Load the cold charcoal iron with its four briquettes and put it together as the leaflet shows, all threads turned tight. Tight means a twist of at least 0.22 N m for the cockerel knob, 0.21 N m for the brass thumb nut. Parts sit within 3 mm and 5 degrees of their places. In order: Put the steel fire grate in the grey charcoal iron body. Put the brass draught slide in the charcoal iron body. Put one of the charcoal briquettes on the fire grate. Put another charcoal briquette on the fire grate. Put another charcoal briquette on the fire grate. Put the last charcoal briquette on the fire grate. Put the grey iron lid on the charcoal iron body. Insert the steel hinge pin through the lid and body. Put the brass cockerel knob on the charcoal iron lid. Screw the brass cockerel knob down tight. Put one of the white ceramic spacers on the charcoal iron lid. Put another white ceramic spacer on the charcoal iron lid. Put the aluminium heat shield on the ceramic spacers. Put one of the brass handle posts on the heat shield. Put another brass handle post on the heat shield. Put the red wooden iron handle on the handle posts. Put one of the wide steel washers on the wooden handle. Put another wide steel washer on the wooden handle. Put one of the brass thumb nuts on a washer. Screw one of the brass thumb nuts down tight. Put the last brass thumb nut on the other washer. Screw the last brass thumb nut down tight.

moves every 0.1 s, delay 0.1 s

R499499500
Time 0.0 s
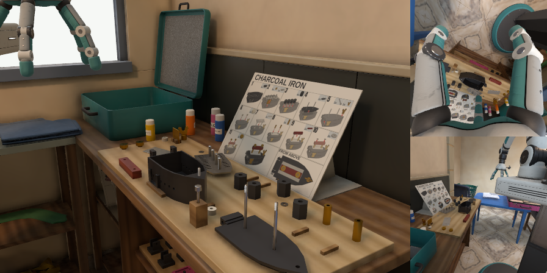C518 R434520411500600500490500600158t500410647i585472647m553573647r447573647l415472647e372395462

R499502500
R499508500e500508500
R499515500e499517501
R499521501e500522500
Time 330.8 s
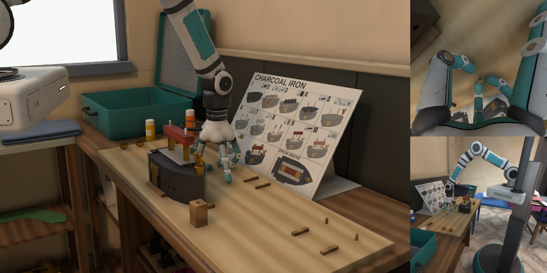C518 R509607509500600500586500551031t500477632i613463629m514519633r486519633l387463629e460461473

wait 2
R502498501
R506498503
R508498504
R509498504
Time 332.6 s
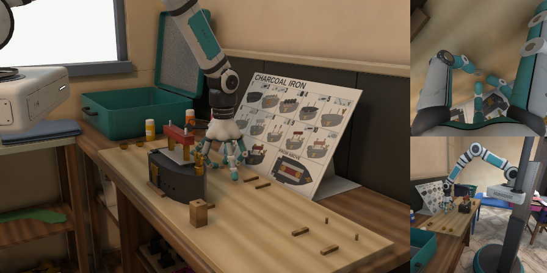C518 R513606511500600500586500551031t500477632i613463629m514519633r486519633l387463629e462464473

R499503498
R499500499
Rm500501500
hold
Rt500501500m499499500r501499500
Rt500505500m497496500r503496500
hold
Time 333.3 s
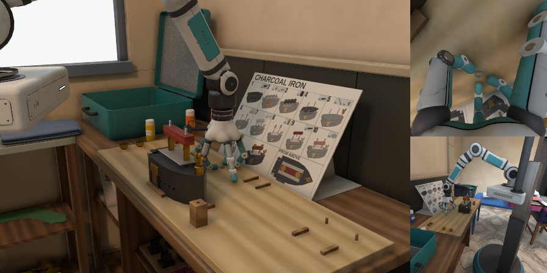C518 R513607511500600500586500551029t500477632i613463629m513518632r486518632l387463629e462464473

Rt500504500m497496500r503496500
Rt500504500m497496500r503496500
Rt500504500m497496500
Rt500504500m497496500r503496500
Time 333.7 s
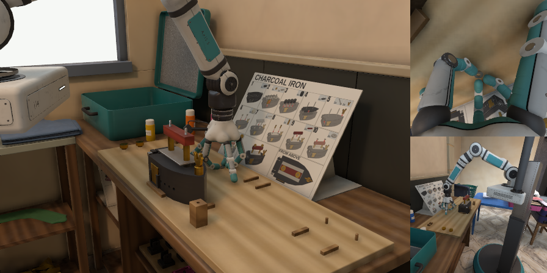C518 R513608511500600500586500551015t500484632i613463629m509512632r490513632l387463629e462464473

Rt500504500m497496500
Rt500504500m497496500r503497500
Rt500501499m500499499r501500499
Rt500503497i498501502m499498497r502498497l503501502
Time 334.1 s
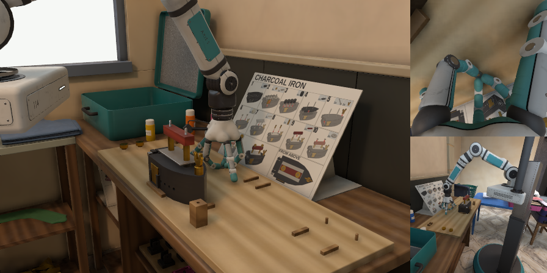C518 R513607511500600500586500551011t500486633i613463629m508511633r492511633l387463629e462464473

Ri494502505m498498497l506502505
Ri493502506l506502505
Ri494502505l506502505
Ri496501503l506502505
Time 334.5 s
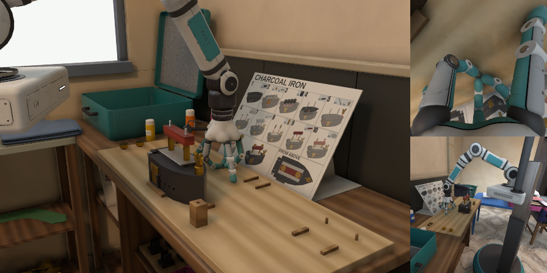C518 R513607511500600500586500551012t500486632i607465635m508511632r492511632l392465633e462464473

Ri496501503l506502505
hold
Rl506502505
R500497499
R500494499
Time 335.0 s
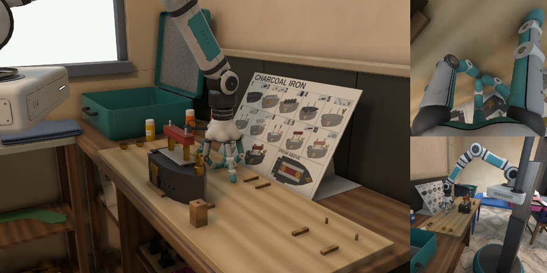C518 R513607511499600500586500551012t500486632i604466637m508511632r492511632l395466636e462464473

R500491499i498501501l503501502
R499488499
R499484499
R499478499
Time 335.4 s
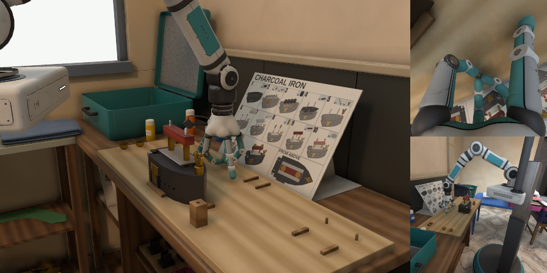C518 R513602511500600500586500551012t500486632i597468642m508511632r492511632l401468641e460460472

R499465499
R499452499
R497445498
R495443496
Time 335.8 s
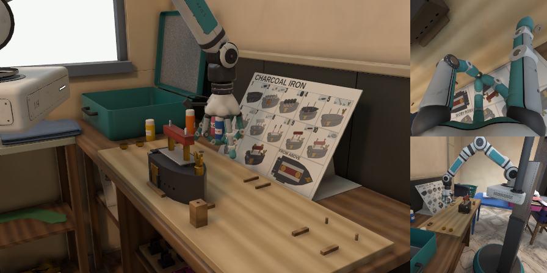C518 R512583510501600500586499551012t500486632i597469642m508511632r492511632l402468641e453448467

R490442492
R484445487
R474455480
R465467473
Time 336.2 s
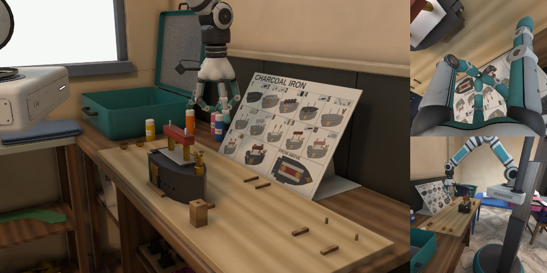C518 R505560505501600501586499551012t500486632i597469642m508511632r492511632l402468641e441432458

R458480468
R454490466
R455497467
R460501470
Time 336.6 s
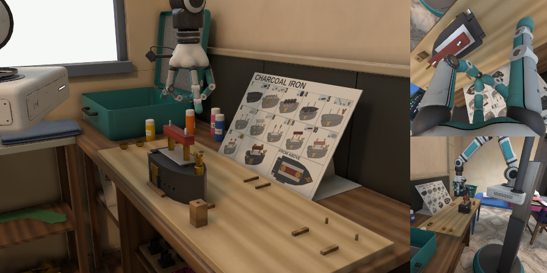C518 R486555491501600501586499551012t500486632i597469642m508511632r492511632l402468641e426422447

R472506479
R485508488
R494506495
hold
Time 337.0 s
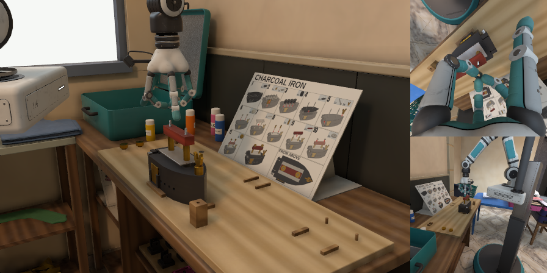C518 R478557485500600500586499551012t500486632i597469642m508511632r492511632l402468641e422420444

hold
hold
hold
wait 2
R500505499
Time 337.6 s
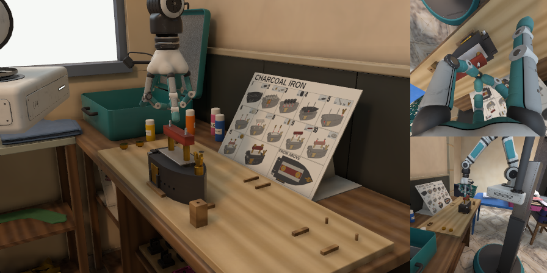C518 R478557485500600500586500551012t500486632i597469642m508511632r492511632l402468641e422420445

R500512499
R500514499
R499513499
R499507499
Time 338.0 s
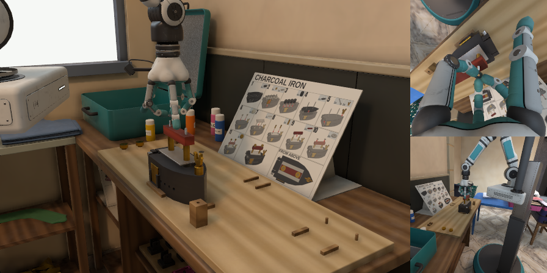C518 R479563485500600500586500551012t500486632i597469642m508511632r492511632l402468641e425421447

R499502499
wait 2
R499499499
R498499499
hold
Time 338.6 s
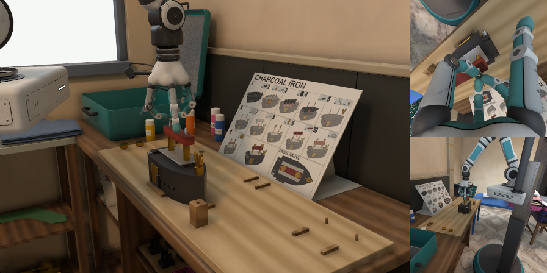C518 R478564485500600500586500551012t500486632i597469642m508511632r492511632l402468641e426422448

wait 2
R499500499
R499501499
R499502499
R500502499
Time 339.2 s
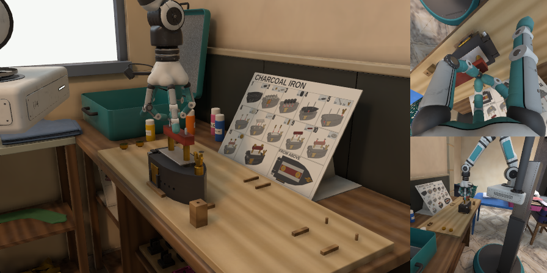C518 R478565485500600500586500551012t500486632i597469642m508511632r492511632l402468641e427422448

R500501499
R499501499
R499502499
R499503499
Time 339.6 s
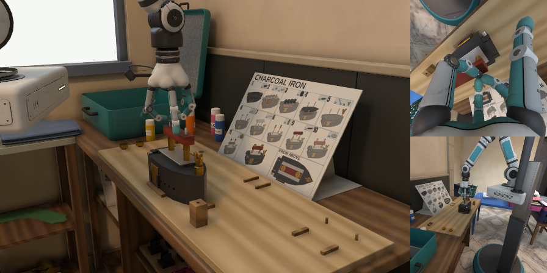C518 R478566485500600500586500551012t500486632i597469642m508511632r492511632l402468641e428423449

R499503499
R499503499
R499504499
R499504499
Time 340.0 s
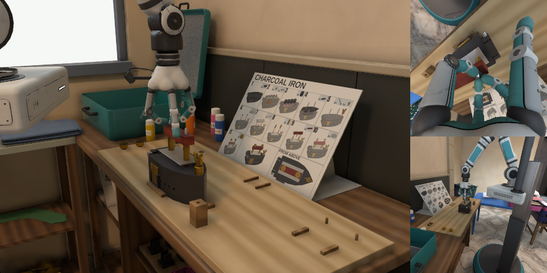C518 R478568485500600500586500551012t500486632i597469642m508511632r492511632l402468641e429423450

hold
hold
hold
Rt500501499i503499498m499499499r501499499l498499499
Rt500501500i501500500m500499500r500499500l499500500
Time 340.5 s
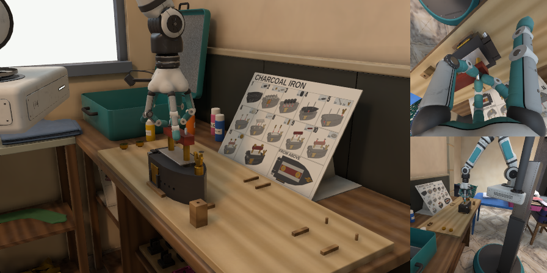C518 R478569485500600500586500551012t500486632i597469642m508511632r492511632l402468641e429424450

Rt500499500m500501500r500501500
Rm501501500r499501500
Rt500498500m501502500r499502500
Rt500495500i507498495m503504500r497504500l493498495
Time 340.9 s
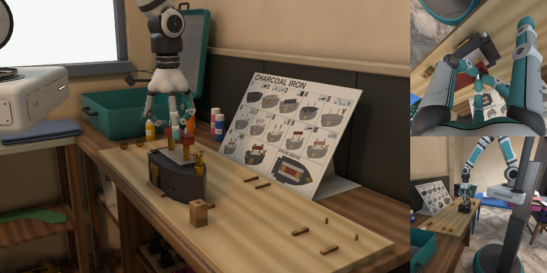C518 R478568485500600500586500551014t500485632i597469642m508512632r491512632l403469642e429424450

Rt500492500i509497493m505507500r495506500l489496491
Ri508497494r496505500l491497493
Ri508497493l495498496
Ri507497494l490497491
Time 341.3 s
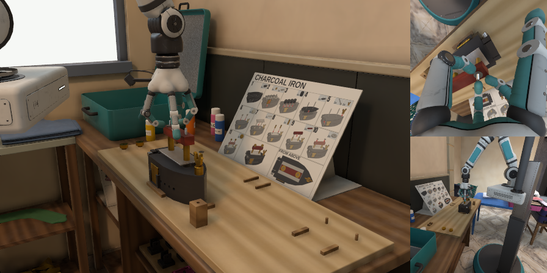C518 R478568485500600500586500551029t500477632i608465634m513518632r487518632l396466637e429424450

Rl492497493
Rl493498494
Ri503499497
hold
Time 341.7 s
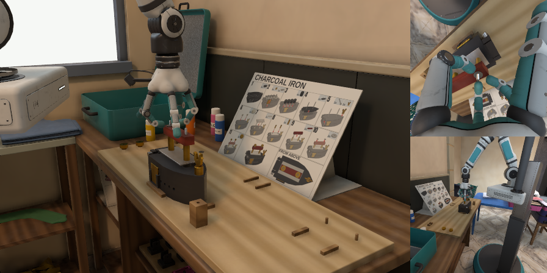C518 R478568485500600500586500551030t500477632i612463630m513519632r486518632l388464630e429424450

hold
R500491499
R500481500
R502471508
R505467520500499500500
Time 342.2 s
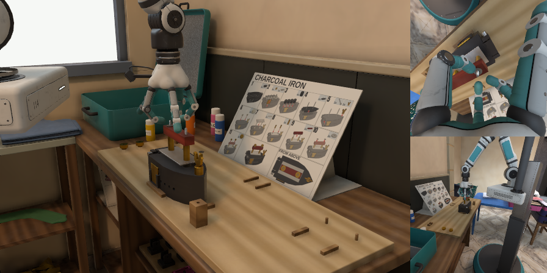C518 R478563486500600500586500551030t500477632i611464631m513519632r486518632l387464629e425421447

R511477536
R516491550500498500500
R518501556
R518506555500498500500
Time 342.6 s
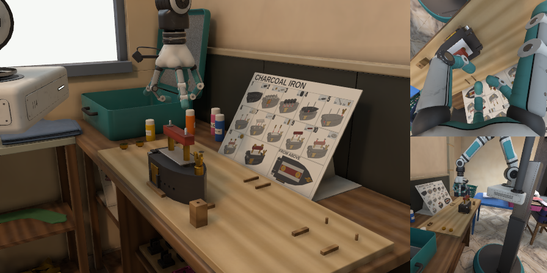C518 R484555504500600500585500553030t500477632i611464631m513519632r486518632l387464629e429425456

R517511553501497500500
R516517552501497500500
R516521551501497500500
R515524549
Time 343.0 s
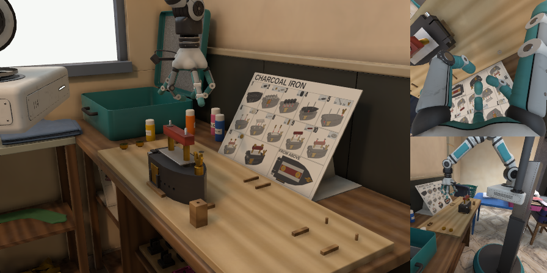C518 R491560526500600499583500556030t500477632i611464631m513519632r486518632l387464629e436434468

R513532542501498499500
R509540532
R505547516
R502548504
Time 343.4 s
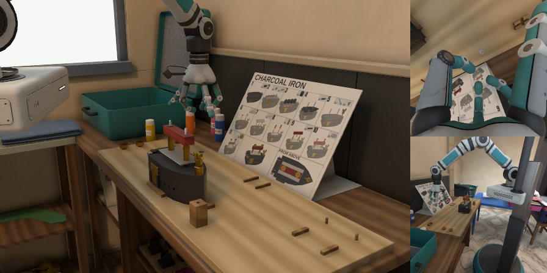C518 R497577546500600499581501558030t500477632i611464631m513519632r486518632l387464629e445455484

R500537498
R499522498
R499509498
R499502499
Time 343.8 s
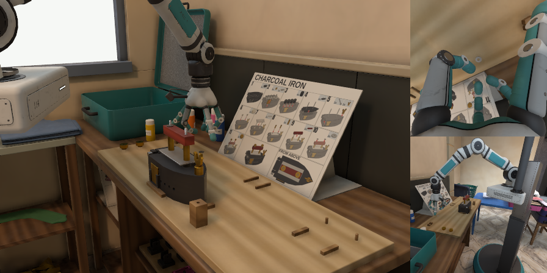C518 R498592546500600500581500558030t500477632i611464631m513519632r486518632l387464629e448462487

hold
hold
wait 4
R499505498
R499512498
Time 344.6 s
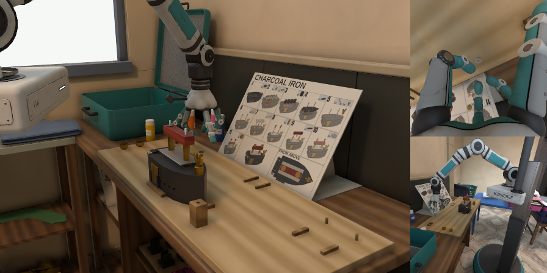C518 R498592546500600500581500558030t500477632i611464631m513519632r486518632l387464629e448463487

R500519499
R500523499
R499523498
R499519499
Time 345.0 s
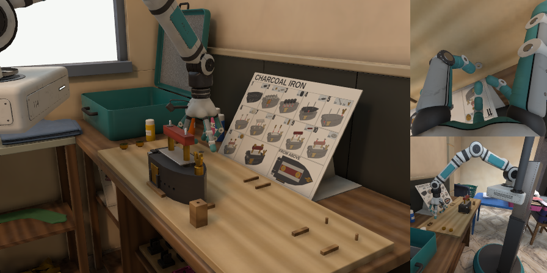C518 R498602546500600500581500558030t500477632i611464631m513519632r486518632l387464629e450469489

R499514499
R499509499
R499503499
R499500499
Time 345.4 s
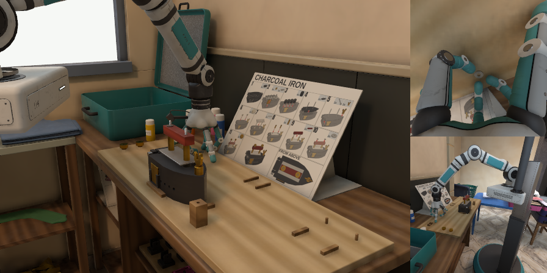C518 R498608546500600500581500558030t500477632i611464631m513519632r486518632l387464629e451472490

hold
hold
Rt500503500m498497500r502498500
Rt500504500m498496500r503497500
Rt500504500m498496500r503497500
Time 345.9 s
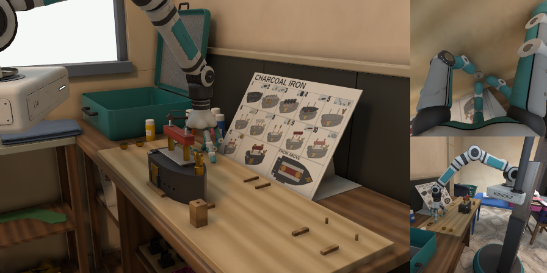C518 R498608546500600500581500558025t500480632i611464631m512517632r488517632l387464629e451472490

Rt500504500m497496500r503496500
Rt500504501
Rt500504501m497497501r502496501
Rt500504501m497497501r502496501
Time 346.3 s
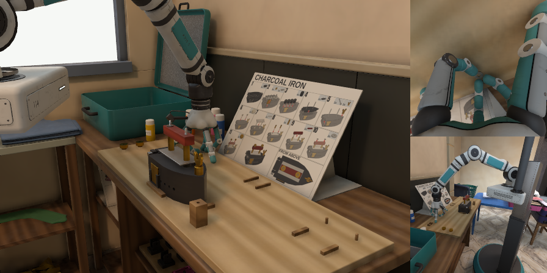C518 R498607546500600500581500558015t500485632i611464631m509513632r491513632l387464629e451472490

Rt500505500m497496500r503496500
Rt500505500m497496500r503496500
Rt500502498m499498498r501499498
Rt500504496i499501501m498497496r503497496l503501502
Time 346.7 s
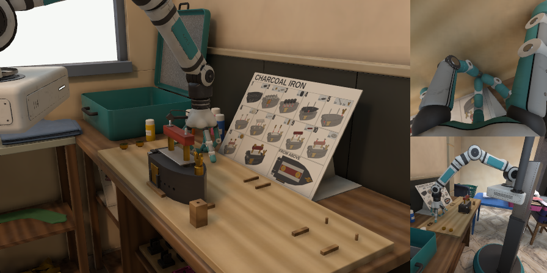C518 R498607546500600500581500558011t500487634i611464631m508511634r492511634l387464629e451472490

Ri496502504l506502505
Ri494502505l507502506
Ri495502504r502497498l504501503
Ri495501504l504501503
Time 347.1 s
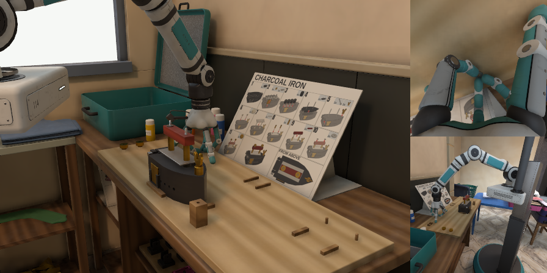C518 R498607546500600500581500558012t500487633i608465634m508511633r492511633l394466635e451472490

Ri494502504
hold
R499499499
R499495499i494502505m498497498l503501502
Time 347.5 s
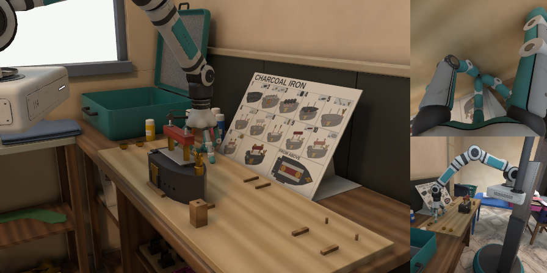C518 R498607546500600499581500558012t500487633i605466635m508511633r492511633l396467637e451472490

R499491499
R500489500501500500500i494502504
R500485499i499500500
R499479498
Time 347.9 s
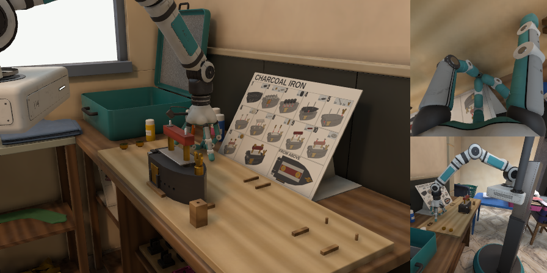C518 R498604546500600500581500558012t500487633i599468640m508511633r492511633l402469641e450470490

R499467499i498501501
R499454500i495502503
R499444499
R499439497t500503497i496501502
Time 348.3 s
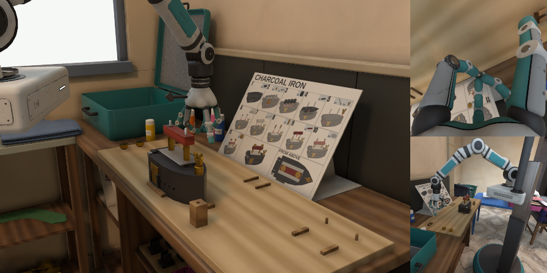C518 R498584546500600501581499558012t500487633i596469642m508511633r492511633l403469642e446457485

R498445484
R496457465499501500500
R494467450
R493473444500502501500
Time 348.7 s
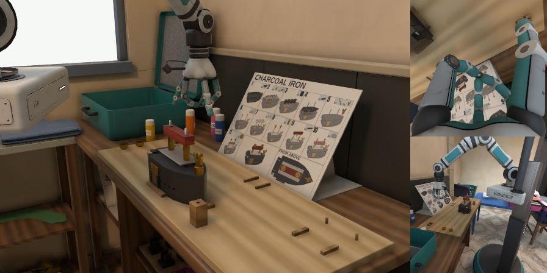C518 R496564533501600500582499558012t500487632i594470643m508511633r492511633l403469642e440440472

R493477442
R493481441499502500500
R493485440499502500500
R493490438499502501500
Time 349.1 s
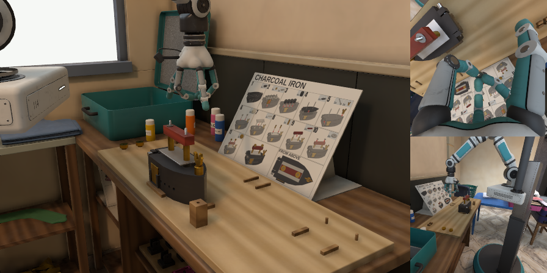C518 R493556507500600501584499555012t500487632i594470643m508511633r492511633l403469642e433427456

R493495437499503500500
R493497438
R493499440499502500500
R493501442
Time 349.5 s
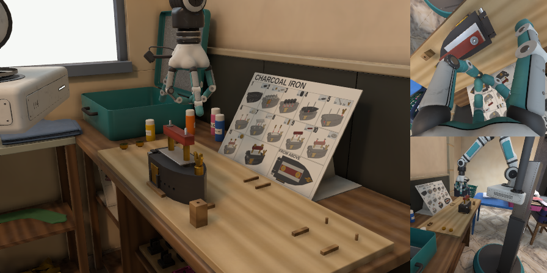C518 R491554483500600501585499553012t500487632i594470643m508511633r492511633l403469642e428422446

R495505453
R497508471500501500500
R498507486
hold
